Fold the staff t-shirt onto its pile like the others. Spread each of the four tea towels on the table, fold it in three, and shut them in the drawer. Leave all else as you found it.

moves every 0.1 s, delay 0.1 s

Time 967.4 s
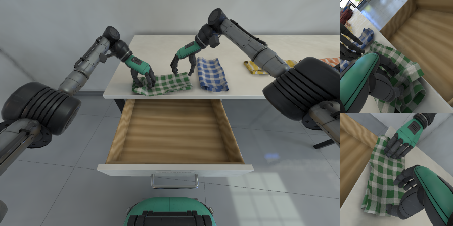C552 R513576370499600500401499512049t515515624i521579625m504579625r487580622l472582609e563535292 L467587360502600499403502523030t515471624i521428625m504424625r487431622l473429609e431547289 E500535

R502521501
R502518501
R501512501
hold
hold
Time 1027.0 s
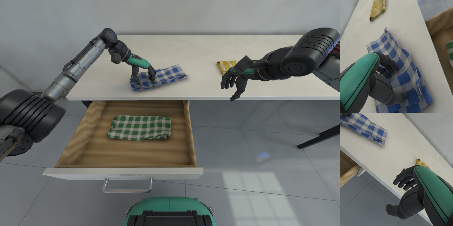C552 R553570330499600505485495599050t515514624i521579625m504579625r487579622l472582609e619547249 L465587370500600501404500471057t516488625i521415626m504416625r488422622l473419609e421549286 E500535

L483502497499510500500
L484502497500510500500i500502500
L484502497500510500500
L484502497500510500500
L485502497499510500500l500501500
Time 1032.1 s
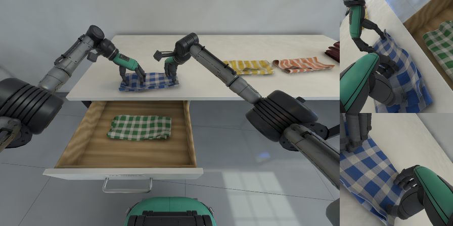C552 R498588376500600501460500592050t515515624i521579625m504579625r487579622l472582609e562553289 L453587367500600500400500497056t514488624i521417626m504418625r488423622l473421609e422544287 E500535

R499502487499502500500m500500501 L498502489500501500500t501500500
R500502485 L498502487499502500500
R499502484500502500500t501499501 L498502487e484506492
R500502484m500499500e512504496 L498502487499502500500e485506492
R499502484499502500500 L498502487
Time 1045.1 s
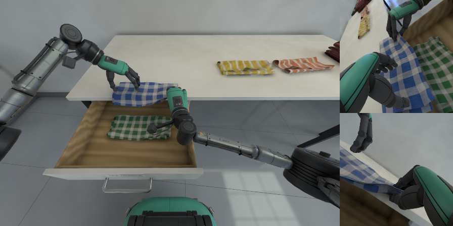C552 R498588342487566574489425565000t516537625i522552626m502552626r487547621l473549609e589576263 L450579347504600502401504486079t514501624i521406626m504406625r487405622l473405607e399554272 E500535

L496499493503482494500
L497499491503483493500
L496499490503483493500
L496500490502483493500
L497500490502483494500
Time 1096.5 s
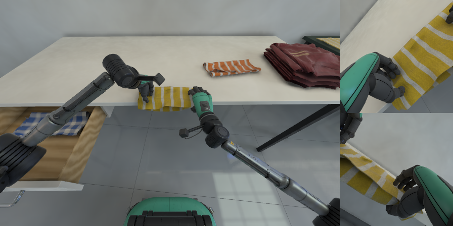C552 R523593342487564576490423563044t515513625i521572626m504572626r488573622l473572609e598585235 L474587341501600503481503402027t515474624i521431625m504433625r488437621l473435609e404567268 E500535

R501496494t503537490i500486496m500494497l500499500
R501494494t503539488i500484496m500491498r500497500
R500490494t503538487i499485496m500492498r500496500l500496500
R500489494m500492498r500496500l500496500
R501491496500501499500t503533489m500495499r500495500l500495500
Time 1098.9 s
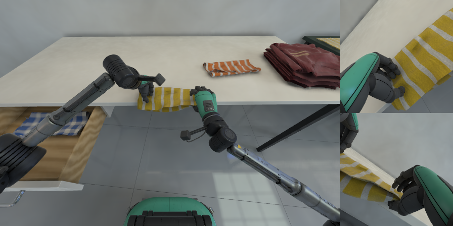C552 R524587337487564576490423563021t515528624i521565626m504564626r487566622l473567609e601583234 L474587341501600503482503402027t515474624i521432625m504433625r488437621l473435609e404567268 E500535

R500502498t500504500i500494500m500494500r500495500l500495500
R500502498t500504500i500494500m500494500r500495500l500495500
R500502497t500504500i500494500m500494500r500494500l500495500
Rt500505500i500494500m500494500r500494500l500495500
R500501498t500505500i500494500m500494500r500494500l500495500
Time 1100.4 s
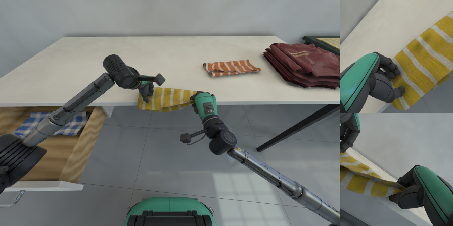C552 R524588335487563576490423563000t517540625i523554627m501550626r487547622l473549610e601583232 L474587341501600503482503402027t515474624i521432625m504433625r488437621l473435609e404567268 E500535

Rm504487494 L499492500501500500500t500523502i500481502m500481502r500480503l497476500
L498486499t500528500i500470500m500468500r500465500l498471498
Rt503535481 L497482498503500499500t500525498i500478499r500473499l499475495
L496486495507500499500i500486498m500484498r500482498l502486495
L497495492511499498500r500493498l502493497
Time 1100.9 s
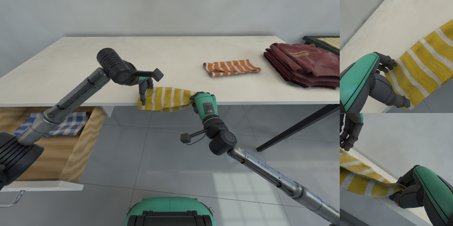C552 R524588335487564576490423563000t517541625i522555627m502547625r487547622l473549610e601583232 L474581341501600507482507402087t515504625i521402626m504402626r487403623l470403606e403566268 E500535

L497501487513499498500
L497501484514499497500
L498502482514499497500r500499500
L498502482514499497500
L498503483514499498500
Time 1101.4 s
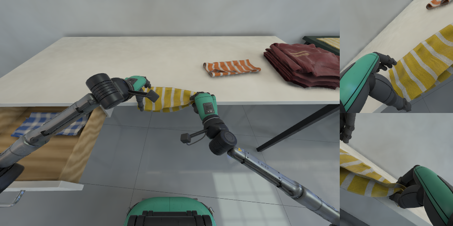C552 R524588335487564576490423563000t517541625i522555627m502547626r487547622l473549610e601583232 L472581334506594533485533407094t515508624i521399625m504398625r487398621l472400605e394569255 E500535

L498504485514499498500
L499505488514499498500
L499506491514499498500
L499509493514499498500
L498512494515499498500
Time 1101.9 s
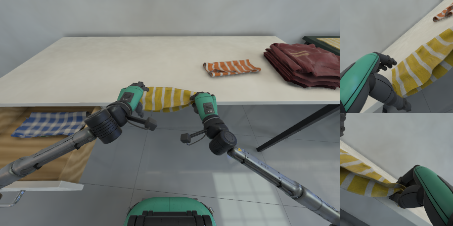C552 R524588335487564576490423563000t517541625i522555627m502547626r487547622l473549610e601583232 L472583328508583555488556418094t515508624i521399625m504398625r487398621l472400605e389572243 E500535

L498516495515499498500e496505479
L498518496514500498500e498506480
L499518497513500498500e501508482
L500517497511499498500e503510485
L500512498509499499500
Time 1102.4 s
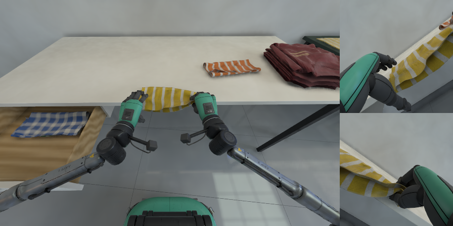C552 R524588335487564576490423563000t517541625i522555627m502547626r487547622l473549610e601583232 L471591327510568573491574433095t515508624i521399625m504398625r487398621l472400605e389575234 E500535

L500507499505500499500
L500503500
L500501500501500500500
hold
hold
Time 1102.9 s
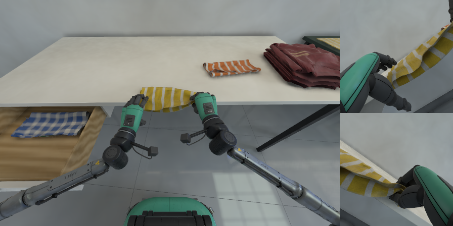C552 R524588335488564576490423563000t517541625i522555627m502547626r487547622l473549610e601583232 L471593327511564576492577437095t515508624i521399625m504398625r487398621l472400605e389577232 E500535

hold
hold
L500499501
hold
L500500501
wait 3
L501500502
L501500505
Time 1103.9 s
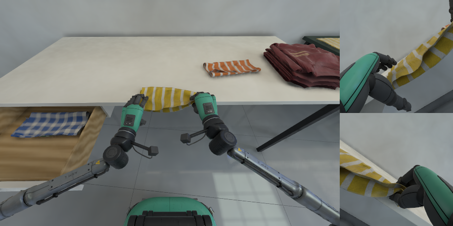C552 R524588335488564576490423563000t517541625i522555627m502547626r487547622l473549610e601583232 L471593327510564576492577437095t515508624i521399625m504398625r487398621l472400605e389577232 E500535

L502500510
L502501514
L503501517
L503500518
L502500519
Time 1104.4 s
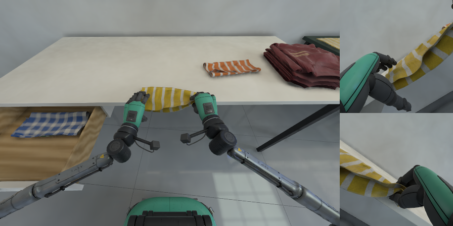C552 R524588335488564576490423563000t517541625i522555627m502547626r487547622l473549610e601583232 L472593333510564576491577437095t515508624i521399625m504398625r487398621l472400605e393579236 E500535

L502500519
L502500518
L502500516
L501500511
L501499507
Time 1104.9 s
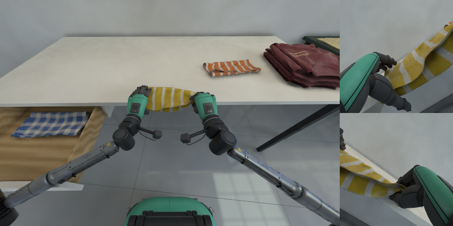C552 R524588335488564576490423563000t517541625i522555627m502547626r487547622l473549610e601583232 L473594342510564576491577437095t515508624i521399625m504398625r487398621l472400605e396581240 E500535

hold
L500500501
hold
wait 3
L500500499
hold
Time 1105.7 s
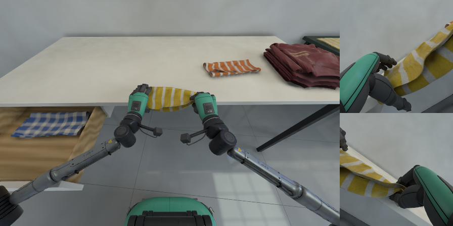C552 R524588335488564576490423563000t517541625i522555627m502547626r487547622l473549610e601583232 L473594344510564576492577437095t515508624i521399625m504398625r487398621l472400605e397581241 E500535

hold
hold
L500500499t500493500i500506500m500506500r500506500l500505502
L500499497t500488500i500512500m500511500r500512500l500510504
L500498496t500488500i500512500m500512500r500512500l500511504e497497501
L500497496t500489500i500511500m500512500r500512500l500511501
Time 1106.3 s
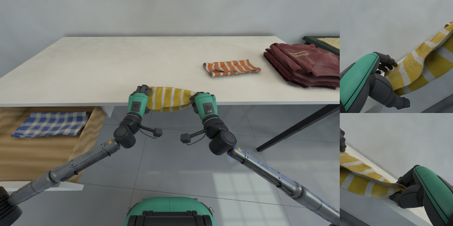C552 R524588335488564576490423563000t517541625i522555627m502547626r487547622l473549610e601583232 L473593343510564576492577437077t515499624i521408626m504406625r487406621l473410609e396581240 E500535

L500497497t500487500i500512500m500512500r500512500l499509500
L500497496t500487500i500512500m500512500r500512500
L500497496t500489500i500512500m500512500r500512500l499508499
L500497496t500490500i500511500m500512500r500512500l500508500
L499496496t500499500i500506500m500505500r500505500l500504500
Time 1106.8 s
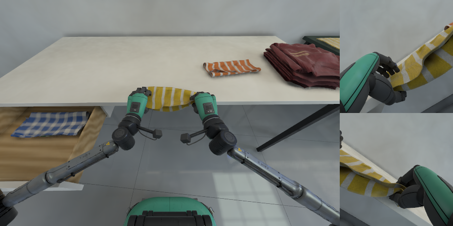C552 R524588335488564576490423563000t517541625i522555627m502547626r487547622l473549610e601583232 L473592340510564576492577437040t515482625i521428626m504427625r487427622l472426609e395580240 E500535

L499495495t500504500i500504500m500505500r500504500l500503500
L500495494t501486497i500508498m500503499r500506500l500505500
L500495495t502471493i499514496m500506498
L500496497t503467491i499515496m500507498r500505500l500504500
L499495498t501479494i500508498r500504500l500504500
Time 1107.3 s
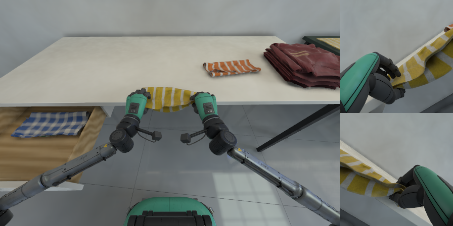C552 R524588335488564576490423563000t517541625i522555627m502547626r487547622l473549610e601583232 L473591338510564576492577437023t516474623i521439623m504434624r487435622l472432610e394579239 E500535

L500493498t501478493i500509498m500505499r500504500l500504500
L500491497t501480494i500508498m500503500r500504500l500505500
L500491496t500486497i500504500m500501501r500504500l500504500
L499496500t499497500i500497502r500504500l500504500
L499498501t499503502m500500501r500504500l500504500
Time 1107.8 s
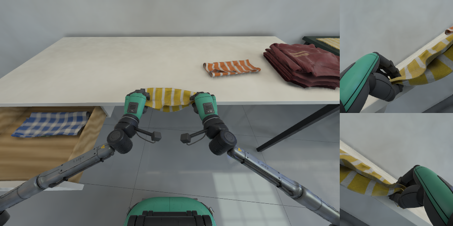C552 R524588335487563576490423563000t517541625i522555627m502547626r487547622l473549610e601583233 L473587337511563577492577437007t517464622i521444623m504439624r487441622l472439610e393579239 E500535

L499498500t499502501i500499501r500503500
L499498500t499502501r500502500l500502500
L499498499t499502501i500500501r500502500l500502500
Lt499502501
L500499499m500501501
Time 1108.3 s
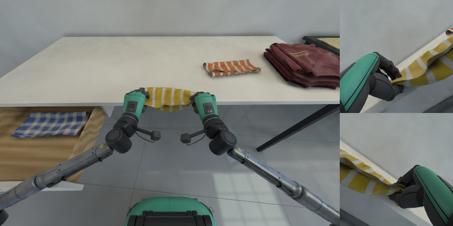C552 R524588335487564576490423563000t517541625i522555627m502547626r487547622l473549610e601583232 L473586336510564577492577437012t516468624i521443625m504439624r487445622l472443610e393578239 E500535

Lr500501500l500501500
Lr500502500l500502500
Li500501500m500501500
hold
Lt500498500i500502500m500502500
L500501498t501488497i500506498m500504499
L499502497t501482494i500509497m500506498r500501500l500501500
L499502496t501483494i500509497m500506498r500502500l500502500
L500502496t501486495i499509497
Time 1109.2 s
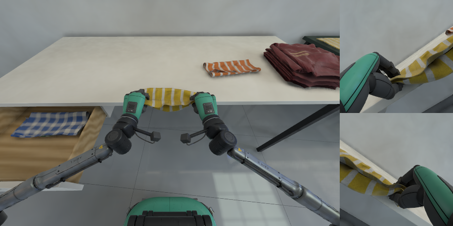C552 R524588335487564576490423563000t517541625i522555627m502547626r487547622l473549610e601583232 L473586336510564576492577437001t516461623i521446624m504444625r487447622l472445610e392578238 E500535

Lt501485494i499510496m500504498r500502500
L500501499t501483493i499511496m500505498r500502500l500502500
Lt502481492i499512495
Li499513495m500505498
Lt502479491i499514495m500506498r500501500
Lt502478490i500515494
Lt503476490i499516494m501507498r500502500l500501500
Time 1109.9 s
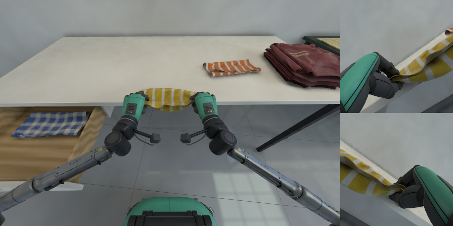C552 R524588335487564576490423563000t517541625i522555627m502547626r487547622l473549610e601583232 L473587334510563577492577437000t516461623i521447625m504447624r487450622l472449610e392578237 E500535

Lt503474489i499516493m501507497l500502500
R500500500 Lt503473488i498517493r500502499
R501498500 L499499500499500500500t503472487i498519492m500509496r500502499
R501496500499500500500 L499497500t502472486
R501491501497500500500 L499492500497500501500t502472486m501510496
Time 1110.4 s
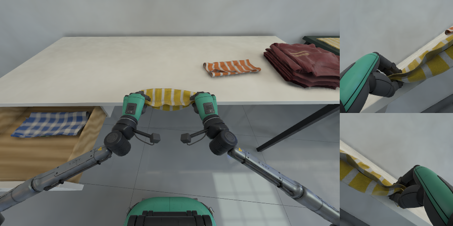C552 R524587335487564576490423563000t517541625i522555627m502547626r487547622l473549610e602583232 L473586334510564576492577436000t516458623i525446626m503447625r487453621l472451610e392577237 E500535

R502486500496500499500 L498488500496500501500t504471484i495522490
R502482499496500499500 L498485499495500501500
R502482498495500499500 L498484499495500501500t504471485m501511495e495490509
R501480498494500499500 L499482499494500500500i498524489m501511495e496489511
R501480498493500499500 L499481498494500500500e497490512
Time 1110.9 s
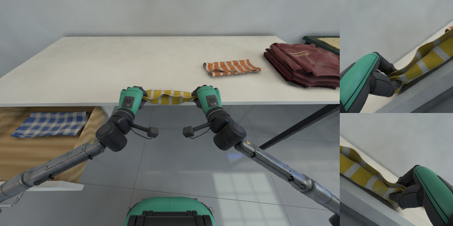C552 R525579335488570570489429569000t517541625i522555627m502547626r487547622l473549610e604579238 L472580334510571570491571430000t515457622i521444627m504447626r487453621l472451610e390574241 E500535

R501480497492500499500 L500480497493500501500i498525489
R500480496491500498500 L500480496491500502500
R500480494491500498500 L500479495491500501500
R500481493491500498500e500489518 L500480493491500501500
R500482493491500498500 L500481493491500501500
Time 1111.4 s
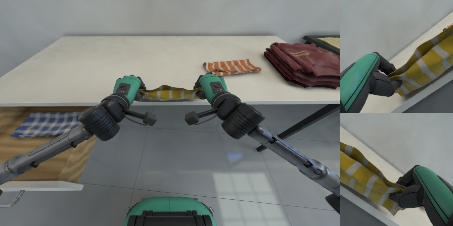C552 R525570332490580559487440579000t517541625i522555627m502547625r487547622l473549610e605575246 L472570331508580559490560421000t516457623i522445627m504447626r487453621l472451610e390569248 E500535

R501482495491500498500 L500483494490500502500
R500485495490500499500 L500485495490500502500
R500485495490500499500 L501485495491500501500
R500487495492500499500 L500486496492500501500
R500489496493500498500 L500489496493500501500
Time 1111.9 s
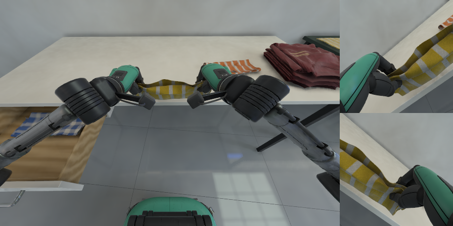C552 R525562329492589545485454588000t517541624i522555627m502546625r487547622l473549610e602571255 L472563328506589546488546412000t516457623i522445627m504447626r487453621l472451610e392566256 E500535

R500493497495500499500 L500492497494500501500
R500495498496500499500 L500496498496500501500
L500498499
hold
hold
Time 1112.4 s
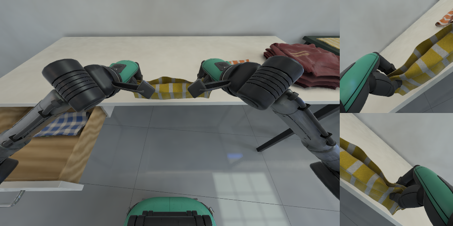C552 R525560328493591540485459590000t517541624i522555627m502546625r487547622l473549610e600570259 L472561327505591540488541410000t516457623i522445627m504447626r487453621l472451610e394565259 E500535

hold
hold
R501499500
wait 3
B500501500
B499505500
R500500500 B498511500
B496518500
B495524500
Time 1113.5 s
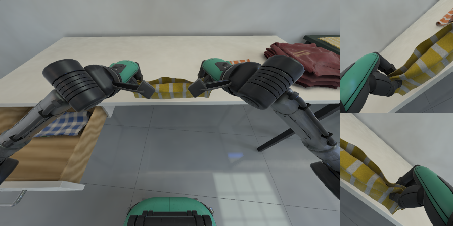C552 R525560328493591540485459590000t517541624i522555627m502546625r487547622l473549610e600570258 L472561327505591540488541409000t516457623i522445627m504447626r487453621l472451610e393565259 E500535

B494529500
B494534500
B493539501
B491545501
B490549500
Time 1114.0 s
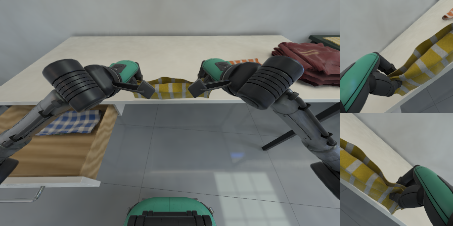C552 R525560328493591540485459590000t517541624i522555627m502546625r487547622l473549610e597570258 L472561327505591540488541409000t516457623i522445627m504447626r487453621l472451610e391565258 E500535

B490553500
B489556500
B488559501
B488562501
B488564501
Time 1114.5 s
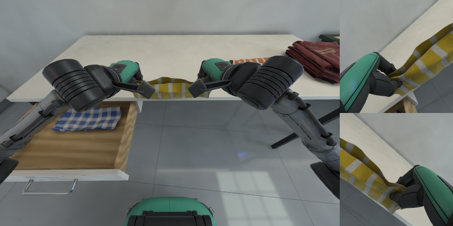C552 R525560328493591540485459590000t517541624i522555627m502546625r487547622l473549610e597570258 L472561327505591540488541409000t516457623i522445627m504447626r487453621l472451610e390565258 E500535

B487566500
B487566500
B487566500
B487566501
B487565501
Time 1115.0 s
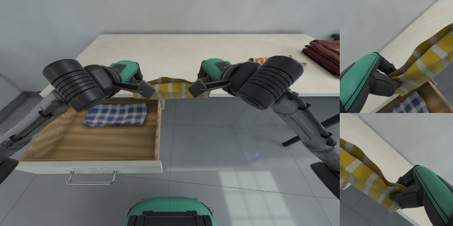C552 R525560328493591540485459590000t517541624i522555627m502546625r487547622l473549610e600570259 L472561327505591540488541410000t516457623i522445627m504447626r487453621l472451610e394565259 E500535

B488564501
B488561500
B488559500
B489556500
B490552501
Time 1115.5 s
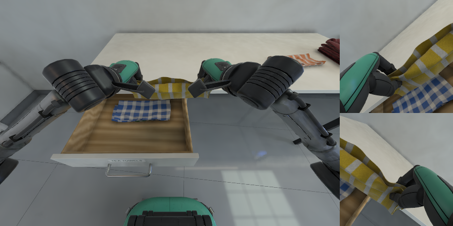C552 R525560328493591540485459590000t517541624i522555627m502546625r487547622l473549610e598570258 L472561327505591540488541409000t516457623i522445627m504447626r487453621l472451610e391565258 E500535

B491548501
B491544501
B492539500
B493533500
B495528500
